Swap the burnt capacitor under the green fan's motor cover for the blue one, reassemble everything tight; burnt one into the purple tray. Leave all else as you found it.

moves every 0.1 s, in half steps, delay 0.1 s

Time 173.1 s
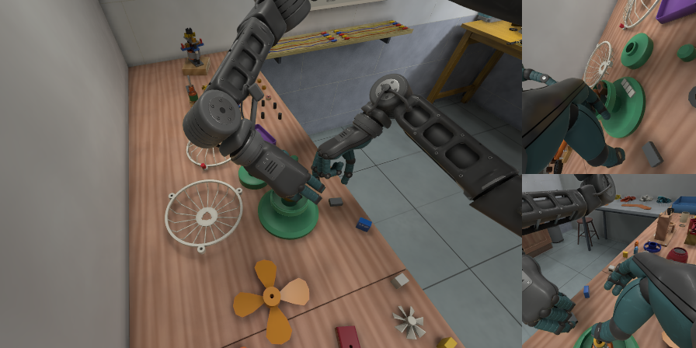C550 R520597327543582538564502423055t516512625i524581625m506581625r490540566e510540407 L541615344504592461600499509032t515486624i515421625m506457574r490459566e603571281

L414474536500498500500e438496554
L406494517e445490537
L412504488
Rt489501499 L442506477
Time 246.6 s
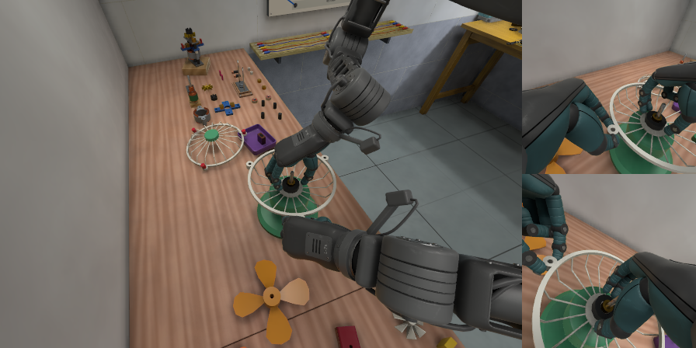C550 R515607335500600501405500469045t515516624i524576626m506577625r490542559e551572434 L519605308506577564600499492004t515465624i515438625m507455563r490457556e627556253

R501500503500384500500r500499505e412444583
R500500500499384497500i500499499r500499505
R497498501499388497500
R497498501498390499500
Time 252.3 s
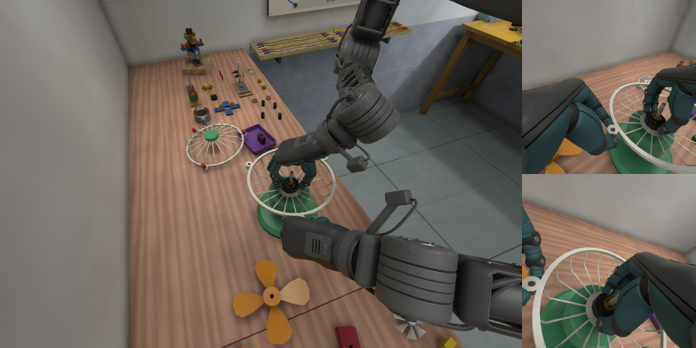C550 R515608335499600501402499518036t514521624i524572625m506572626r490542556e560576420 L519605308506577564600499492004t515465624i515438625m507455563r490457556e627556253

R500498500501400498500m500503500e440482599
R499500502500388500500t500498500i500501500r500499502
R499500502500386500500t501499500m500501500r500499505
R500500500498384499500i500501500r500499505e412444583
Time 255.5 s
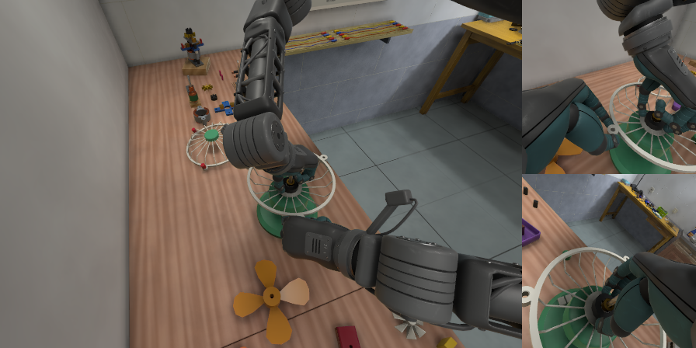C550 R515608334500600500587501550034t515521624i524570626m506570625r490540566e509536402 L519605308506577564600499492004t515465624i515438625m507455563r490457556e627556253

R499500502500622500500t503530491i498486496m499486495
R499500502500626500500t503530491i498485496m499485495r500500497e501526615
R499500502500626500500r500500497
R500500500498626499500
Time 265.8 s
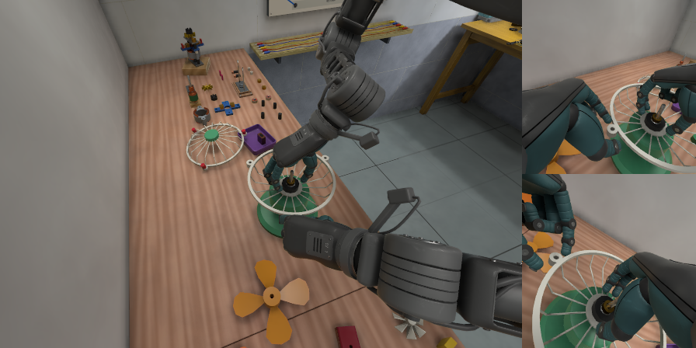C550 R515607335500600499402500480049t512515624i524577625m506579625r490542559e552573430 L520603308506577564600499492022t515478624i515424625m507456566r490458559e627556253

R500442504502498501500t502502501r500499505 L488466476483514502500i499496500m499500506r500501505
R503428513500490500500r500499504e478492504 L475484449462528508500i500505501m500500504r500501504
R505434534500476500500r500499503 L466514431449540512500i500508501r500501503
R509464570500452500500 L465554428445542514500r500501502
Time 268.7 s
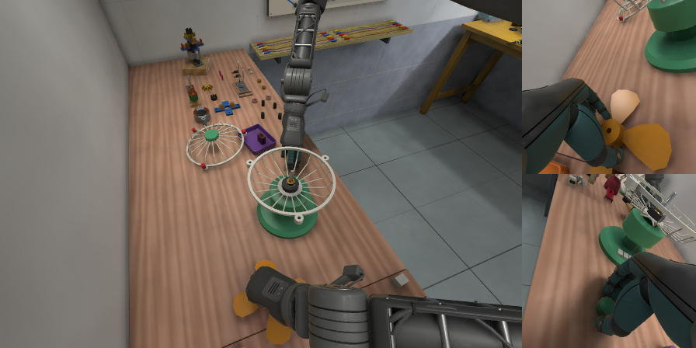C550 R523636381500600500484499401038t515521624i524573625m507573625r490540566e542543481 L506635282501600499582498442032t514486624i515421625m506457574r490460566e607557256

hold
hold
hold
R497500501 L498498499
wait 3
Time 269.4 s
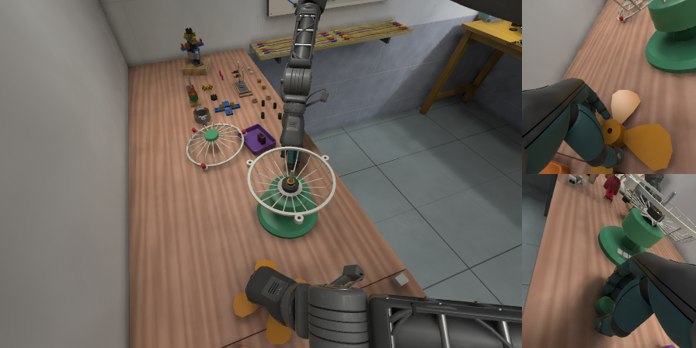C550 R522636381499600500484500401038t515520624i524573625m507573625r490540566e542543481 L505635281501600499582498443032t514486624i515421625m506457574r490460566e606557256

hold
Lt501496500i500505500
hold
Li500505500
Lt500497500i500504500
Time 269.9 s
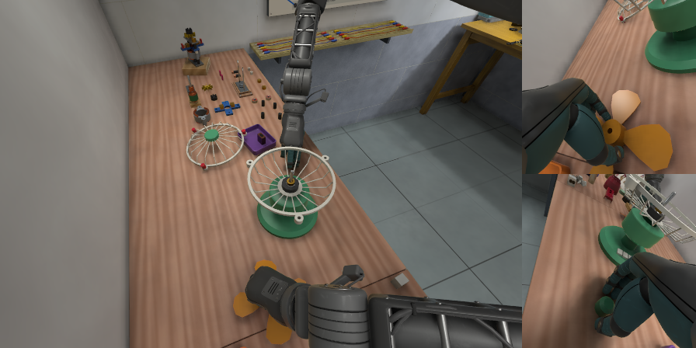C550 R522636381499600500484500401038t515520624i524573625m507573625r490540566e542543481 L505635281501600499582498443026t515482624i515426625m506457574r490460566e606557256

Lt500497500i500504500
Lt500497500i500504500
Lt500497500i500504500
Lt500497500i500504500
Lt500497500i500504500
Lt500501500i500501500
Lt500496500i500505499m500500499r500500499
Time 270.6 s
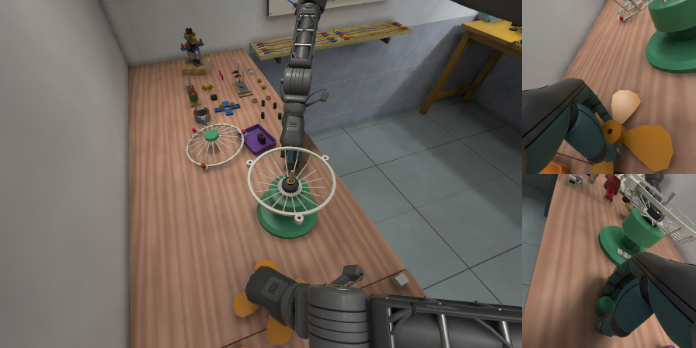C550 R522636381499600500484500401038t515520624i524573625m507573625r490540566e542543481 L505635281501600499582499443020t515479624i515431626m506457574r490460566e606557256

Lt500490498i501510497m500500497r500500497
Lt501486497i502513496
Lm500500497r500500497
L500494500t501486497i501513497m500500497r500500497
L500480500m500500497
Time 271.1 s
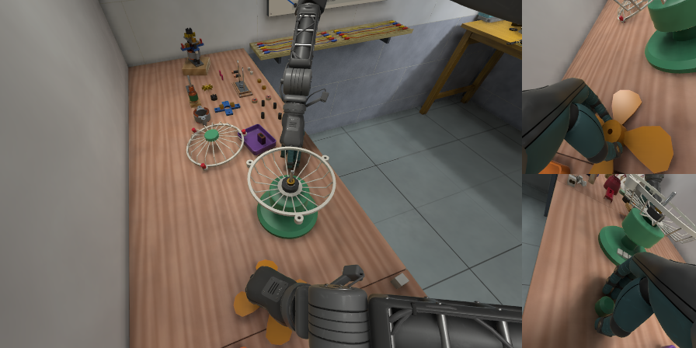C550 R522636381499600500484500401038t515520624i524573625m507573625r490540566e542543481 L505635281501600499582498443018t515477624i516432625m506457571r490460563e606557256

L500464500m500500497r500500497
L499448502m500500497r500500497
L500428504
L502404510m500500497r500499498
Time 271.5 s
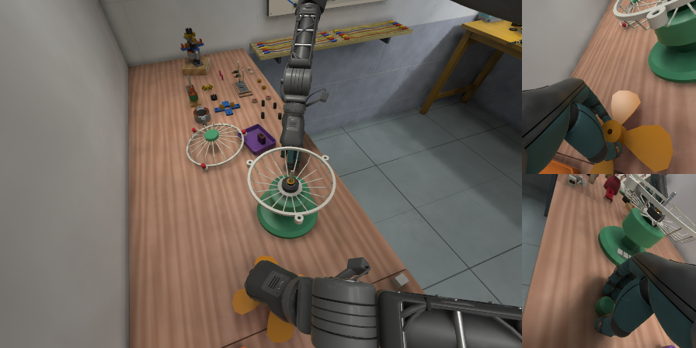C550 R523636381499600500484499401038t515520624i524573625m507573625r490540566e542543481 L505627282501600499582498443018t515477624i515432625m506457567r490460559e608555254

L502386514
L504378518
L508386536m500499498r500499499
L514404564
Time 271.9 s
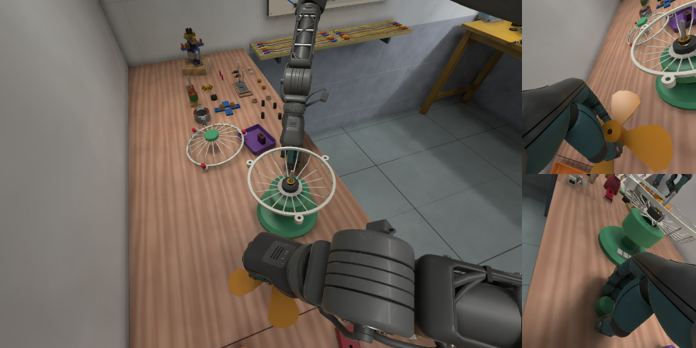C550 R522636381499600500484499401038t515520624i524573625m507573625r490540566e542543481 L506601286501600499582499443018t515477624i515432625m506456564r490459557e610549247

L518430591
L523456611r499499499
L525474621
L526480624
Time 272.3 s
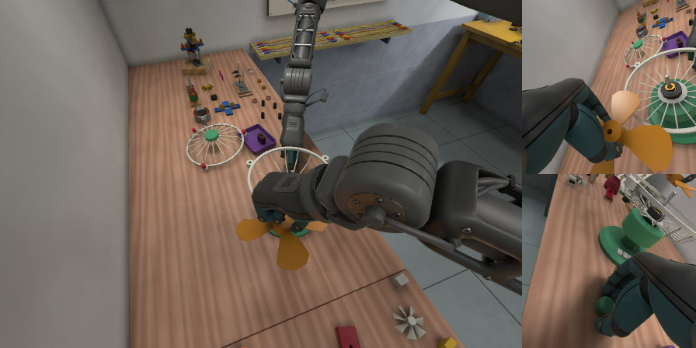C550 R522636381499600500484500401038t515520624i524573625m507573625r490540566e542543481 L510591304501600499582498443018t515477624i515432625m506456563r490458556e608550248

L525482621
L526484619
L521498599
L514522564
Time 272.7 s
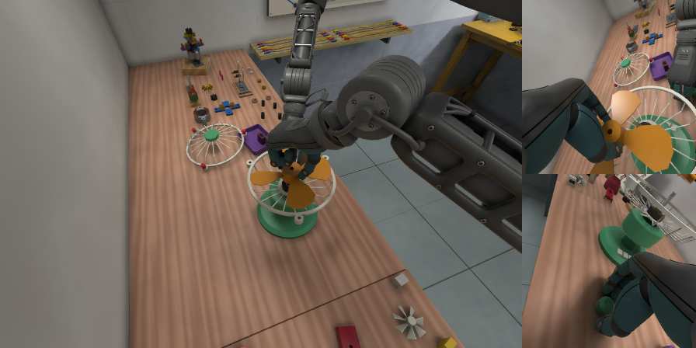C550 R522636381499600500484500401038t515520624i524573625m507573625r490540566e542543481 L515587331501600499582499443018t515477624i515432625m506456563r489457556e600559260

L508530529
L504518509
hold
hold
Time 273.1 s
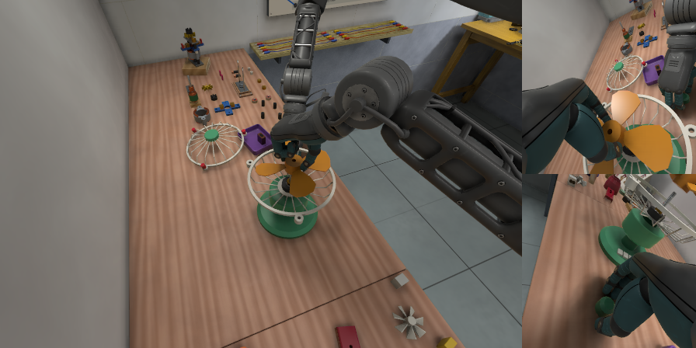C550 R523636381499600500484500401038t515520624i524573625m507573625r490540566e542543481 L516591335501600499582498443018t515477624i515432625m506456563r489457556e600560262

hold
L498508499
L497516501501498498500
L499520502
L499514502
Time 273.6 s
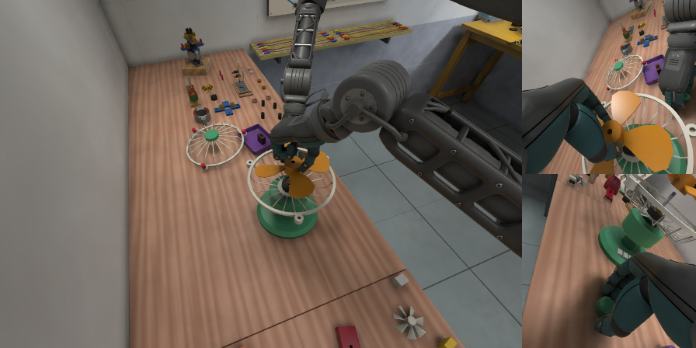C550 R522636381499600500484500401038t515520624i524573625m507573625r490540566e542543481 L516593335502600500582498443018t515477624i515432625m506456563r489457556e601561263

L500508500
hold
Lt500486497m500499500
L500500500
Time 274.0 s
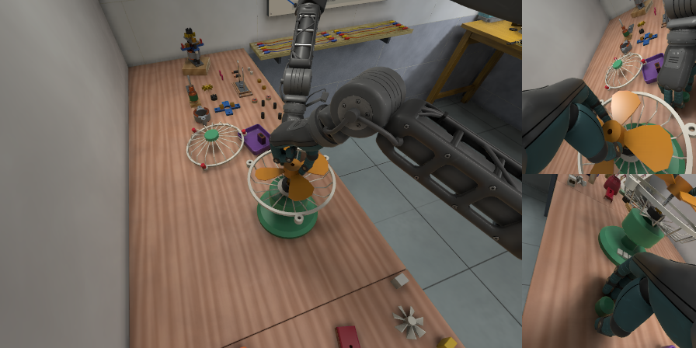C550 R522636381499600500484500401038t515520624i524573625m507573625r490540566e542543481 L516595335502600500582498443018t515477624i515432625m506455563r489457556e601561263

L500504500
L500522500
L500538500
L500538500
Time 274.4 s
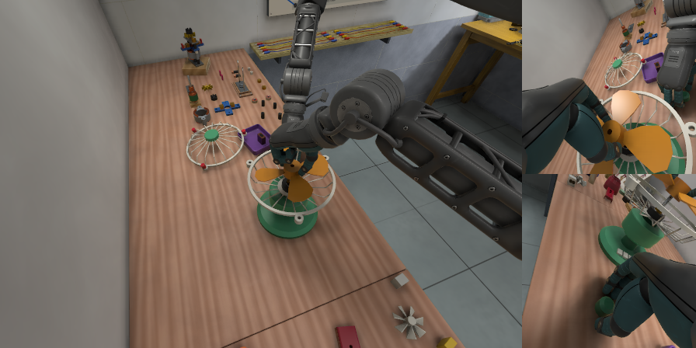C550 R522636381499600500484500401038t515520624i524573625m507573625r490540566e542543481 L516596335502600500582498443019t515477624i515432625m506455563r489457556e602561263

L500526500
L500512500
hold
L500502500
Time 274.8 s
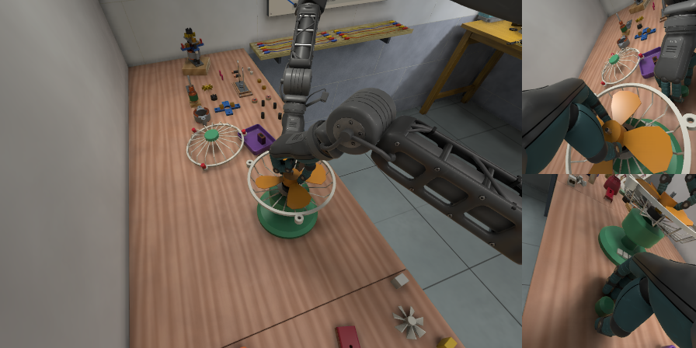C550 R523636381499600500484500401038t515520624i524573625m507573625r490540566e542543481 L516602335502600500582498443019t514477624i515432625m506455563r489457556e603562264

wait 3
Rt500505500i500496500m500495500 Lt500493499i501507499
L500500500t500501500i500501500
Rt500505500i500496500m500495500 Lt500502500i500498500
Rt500504500i500496500m500495500 L500498500t500504500i500496500
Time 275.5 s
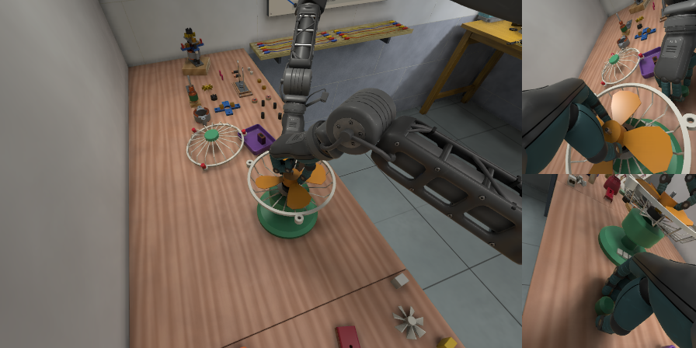C550 R522636381499600500484500401029t515525624i524569625m506568625r490540566e542543481 L516602335502600500582498443021t514479624i515431625m506455563r489457556e603562264

Rt500504500i500496500m500495500 L500488500t500508500i500490500m500501503r500501502
Rt500504500i500496500m500495500 L500474500i500490500m500501506r500501505
Rt500505500i500496500m500495500 L498460499t501504500i501493500
Rt499500500i500496500m500501500 L500454496501498498500m500500506r501501506
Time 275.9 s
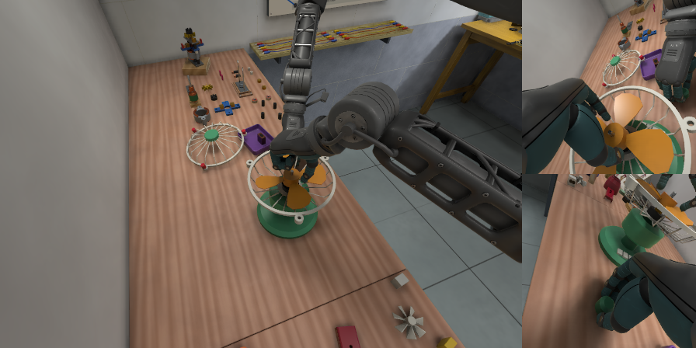C550 R522636381499600500484499401022t515528625i524565625m507564626r490540566e542543481 L516598335502600500582498443033t514486624i515421625m506456568r489458560e602562263

Rt500504499i500499500m500499499 L500460473514488491500m500500505r501501505
R500498500t501511497i499497499m500496498r500500498 L503474445530476482500m500501505r501501505
R501488498t502517495i499495498m499492497r500500497 L509492421546464476500
R501474498t501512496m499494498 L510504411552458477500
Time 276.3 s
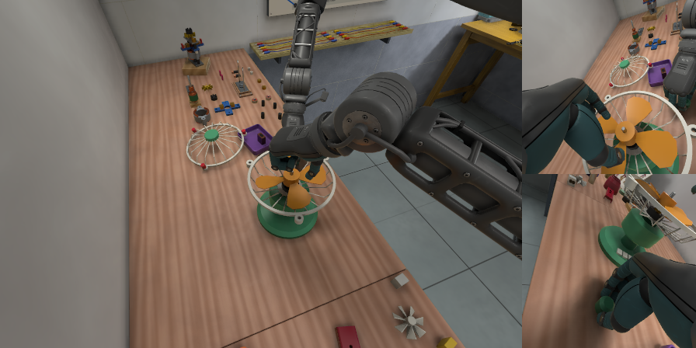C550 R522636381499600500484500401020t515529624i524565625m507564625r490540565e542543481 L517592329510599514588498453032t515486624i515421625m506456573r490460565e604560260

R501458498500496500500t501512497i499494498m499493498r500500497 L512512407556456479500
R500442496500492500500i499493498r500500497 L512516412556458484500
R497418487500480500500 L511526427546464490500
R497396480500468500500r500500497 L509534448534474495500
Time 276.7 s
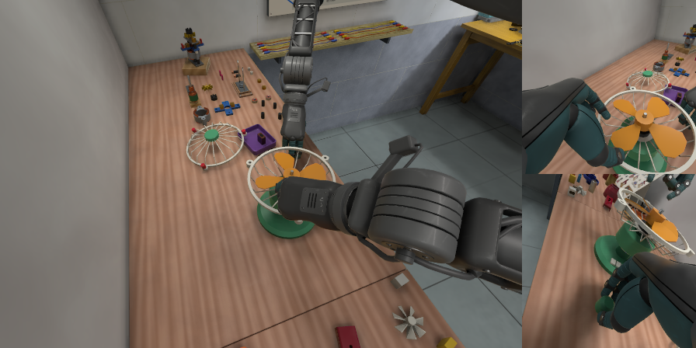C550 R523623379499600500490499400019t515529624i524565625m506563625r490540561e539536483 L520594310510582557599499484032t515486624i515421625m506457574r490460566e625556253

R494382477500460500500t501514496 L503526472520486497500
R493382474501456498500t501516495i499493498m500493497r500501497
R493396465501446498500t501517495i498492498m500492497r500501497
R493416458500434500500
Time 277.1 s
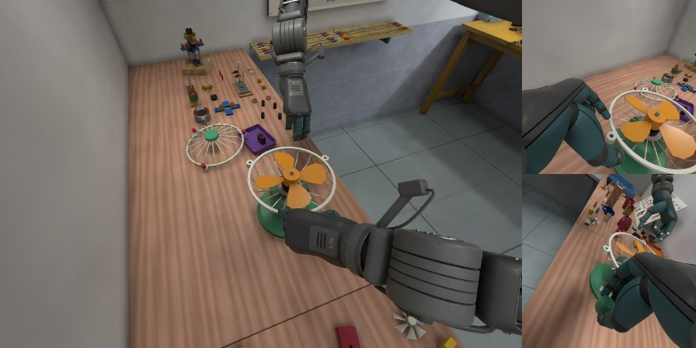C550 R521602375499600500516500401019t515530624i524565625m506563625r490541558e533530483 L520598307507576564600499490032t515486624i515421625m506457574r490460566e628556254

R493444453500424500500r500501498
R492466451498422499500
R492480451499422497500
R492488451501422498500r500501500
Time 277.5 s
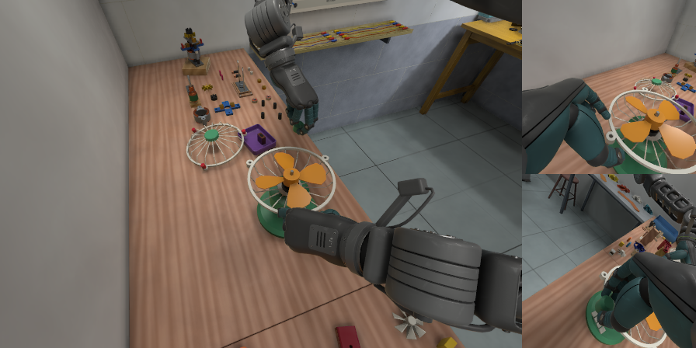C550 R520592364500600499569500428019t515530624i523565625m506563625r490542556e519535466 L520597307508577564599499490032t515486624i515421625m506457574r490460566e628556254

R491492452500422500500
R491494452500422500500
R493494453500422500500
R494494452501422503500
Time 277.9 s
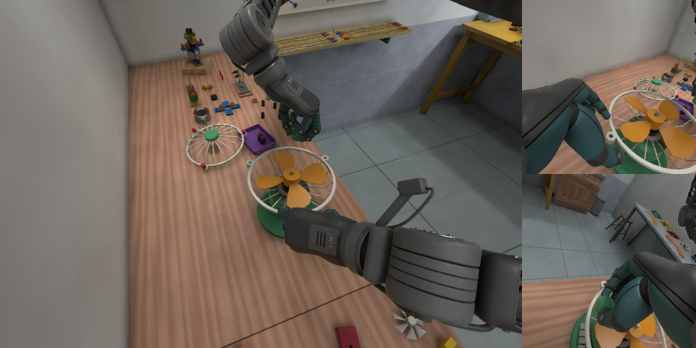C550 R518590354501600499597499475019t515530624i523565625m506563625r490543556e510538443 L520597307508577564599499490032t515486624i515421625m506457574r490460566e628556254

R494492452499422502500
R491492452500422500500e476480386
R491492452500422500500e477462389
R491494452502422501500e476440391 L500500500
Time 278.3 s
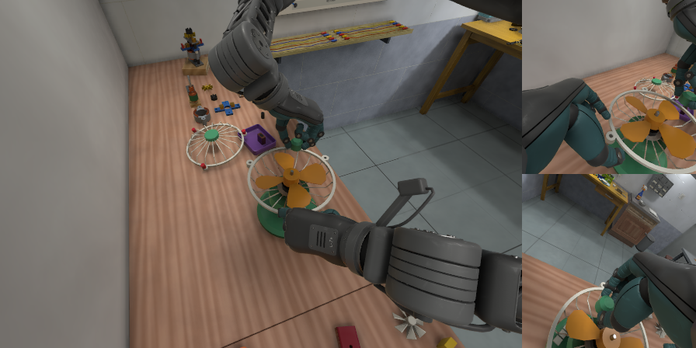C550 R517589344501600500595499531019t515530624i523565625m506563625r490543556e505534420 L520597307508577564599499490032t515486624i515421625m506457574r490460566e628556254

R493494453500424500500e479426392
R493500458499430502500t500516495i499491497e488424401
R493514469499448502500e499446428
R496530482500468500500e508482454
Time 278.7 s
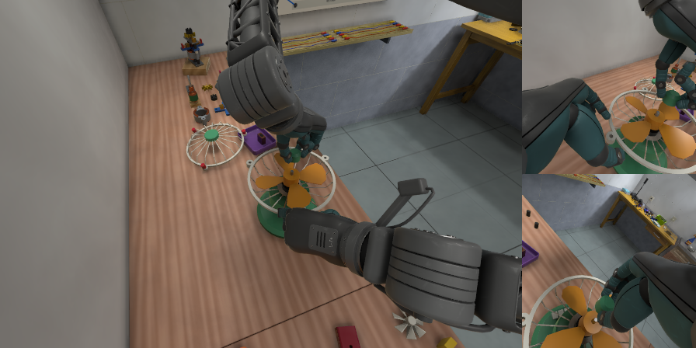C550 R516589335500600500570500572019t515530624i523565625m506563625r490543556e503521400 L520597307508577564599499490032t515486624i515421625m506457574r490460566e628556254

R499526493500486500500e507500479
hold
hold
hold
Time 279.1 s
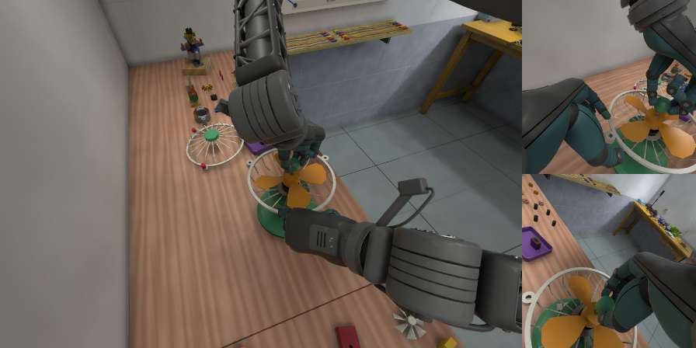C550 R516592335500600500565500576019t515530624i523565625m506563625r490543556e504520397 L520597307508577564599499490032t515486624i515421625m506457574r490460566e628556254

R500510500 L493516501t500494500i500506500
R499520497 L488530501500498500500t500498500i500502500
R500524500 L490534502t500493499i500507499m500500499r500500499
R500518500 L496530500t500496500i500505500m500500501r499500500
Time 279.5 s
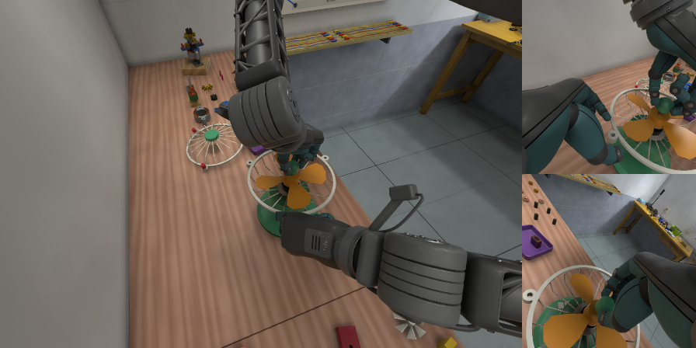C550 R515595334500600500565500576019t515530624i523565625m506563625r490543556e504521397 L519601307507576564600499491027t515483624i515424625m506457574r490460566e627558255

R501512498 L498520499
Lt500498501i500503501m500500501
R500500500 Lt500497500i500503500
Lt500497500
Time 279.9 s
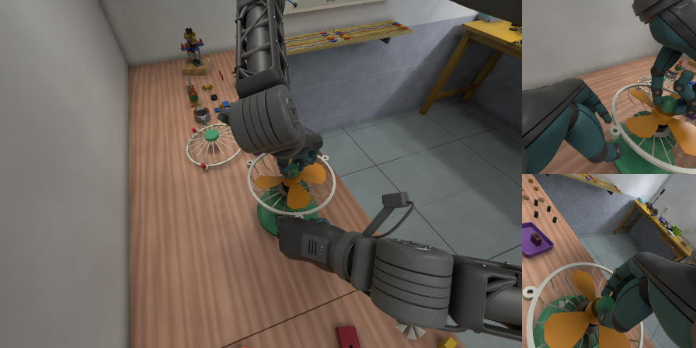C550 R515596334500600500565500576019t514530624i523565625m506563625r490543556e505523397 L518605307507576564600499491019t515477624i516430626m506457575r489460566e626559256

Lt500496499i500505499m500500499
L502500501t499497500i499504500m500499500r501500500
L501500503t499497500i499504500
L500500504i500503500
L499500506t500497500i500505500
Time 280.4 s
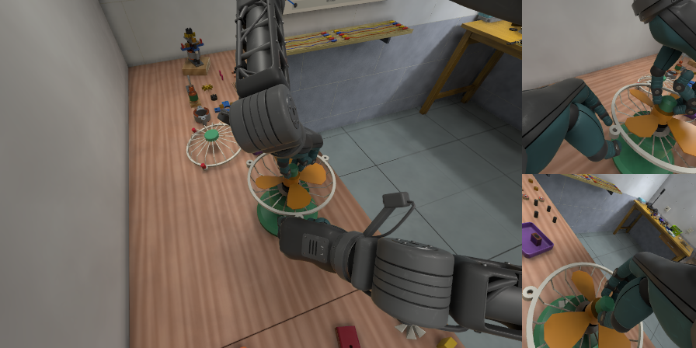C550 R515596334500600500565500576019t515530624i523565625m506563625r490543556e505523397 L518605308507577564600499491014t515474624i515434625m507456574r490460566e627559256

Lt500496500
Li500504500
Lt500496500i501505500
Lt500497500i501505500
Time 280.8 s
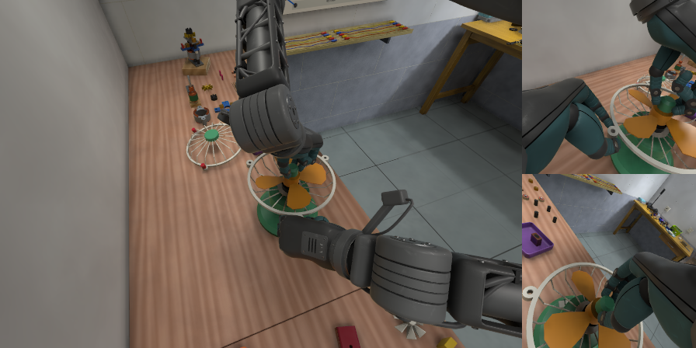C550 R515596334500600500565500576019t515530624i523565625m506563625r490543556e505523397 L518605308507577564600499491009t515470624i515438626m507456574r490459566e626559256

Lt500497500
Lt500499500i500500499
R500502500500512500500t501518494i499490497m500491496 Lt501495498i501508497m500501499r500500499
R500502500500534500500m500490496 Lt501489497i502515495m500500497r500500497
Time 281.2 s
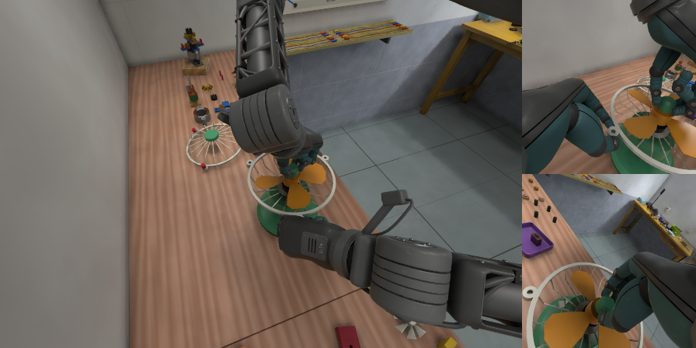C550 R515596334500600500566500575019t515530624i523565625m506563625r490543556e505523397 L518605308507577564600499491006t515468624i516439626m507456575r490459566e626559256

R500502500500564500500t502518494 Lt501484495i503519493
R500502500500596500500e487516568 Lt501490497i502513496m500500497r500500497
R500502500500618500500 Lt501492498i502511497m500500497r500500497
R501500503500626500500 Lt501495499i501508498m500500497
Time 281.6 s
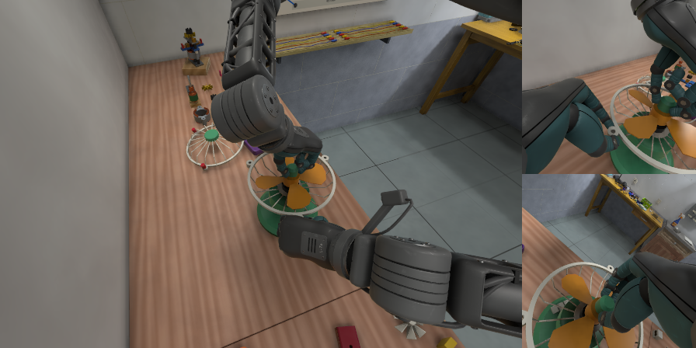C550 R515597334500600500590500543018t514530624i524564625m506562625r490543556e503525404 L518605308507577564600499491004t515467624i516441625m507456572r490459563e626559256

R502502501498626499500e497516620 Lm500500497r500500497
R502502501498626499500 Lm500500497r500500497
R502500501498618499500 Lm500500497
R502500501498604499500 Lt501493498m500500497r499499498
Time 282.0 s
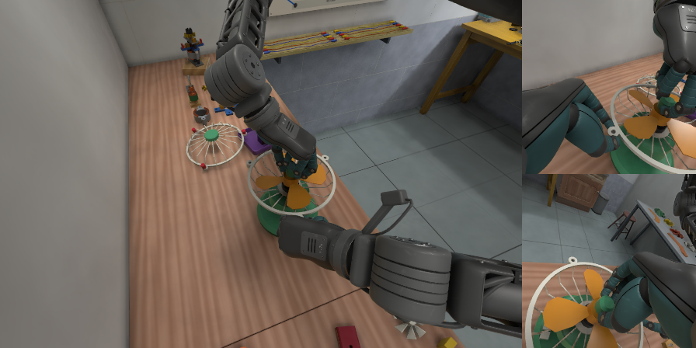C550 R515597334499600500590501457018t514530624i524564625m506562625r490543556e502528427 L518605308507577564600499491005t515468624i516441626m507456568r490459559e626559256

R503502499498594499500 Lt501492498i501509497m500500497
R504502500498590499500e519510559 Lt502490497i502511496m500500497r500499499
R505500498498588499500t503520494m500492497e540548552 Lt501489496i502513495m500499498r500499499
R506500497498588499500e564588542 Lt502490497i502511496m500499498r500499498
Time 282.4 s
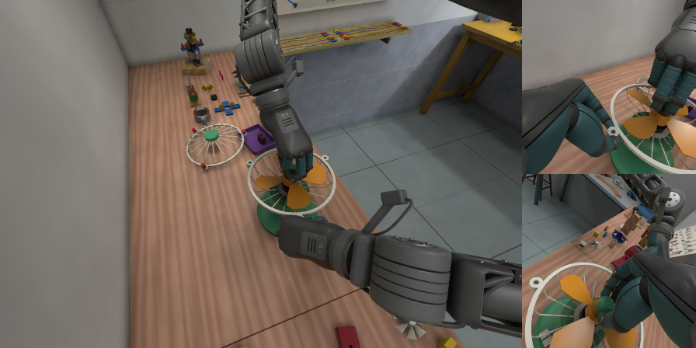C550 R515596335500600499534499406018t514529624i524563625m506561625r490543556e507532446 L518605308507577564600499491004t515468624i516441626m507456564r490458557e626559256

R506500497500592500500e574598527 Lt501493498i501507498
R504500497500596500500 Li501508497
R504502497500602500500 Lt502490497i502511496
R505502496500612500500t506520494 Lt501494499i501508498
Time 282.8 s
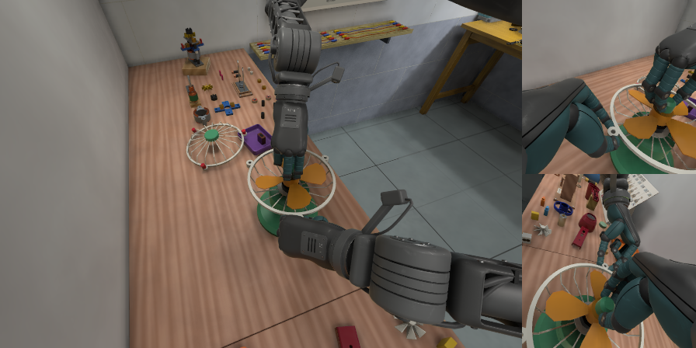C550 R515596335500600499478499402018t513529624i524563624m506562625r490543556e517546449 L518605308507577564600499491005t515468624i516441626m507455563r490457556e626559256

R503500495500622500500 Lt502492498i502509497
R503500495500626500500 Lt502490497i502511496
R503500495500628500500e566568390 Lt502488497i502513496r500499500
R503500495502628501500e559550377 Lt502487496i502514495
